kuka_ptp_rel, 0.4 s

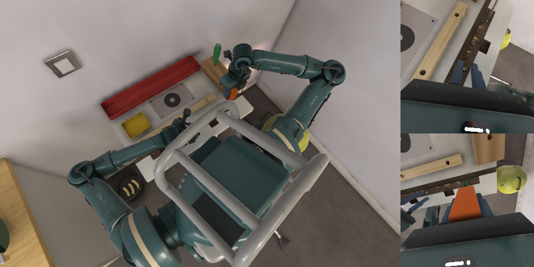R joints 122 79 -107 129 -77 98 51, 324 -313 155, 1 -1 -100, -1 -100 1, 42. L joints 72 17 -91 119 -128 56 31, 323 -132 39, 15 -64 -75, -97 -23 0, 20. Torso joints 407. Base. Camera 43 95 884, 27 -25 -93, -60 -80 4

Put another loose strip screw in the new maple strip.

R: PTP_REL {A1 0.10, A2 -0.04, A3 0.14, A4 -0.23, A5 0.18, A6 0.20, A7 -0.15}
R: GRIP(31.8)
L: PTP_REL {A1 -1.10, A2 0.15, A3 -0.74, A4 -0.62, A5 -1.20, A6 -0.78, A7 -0.39}
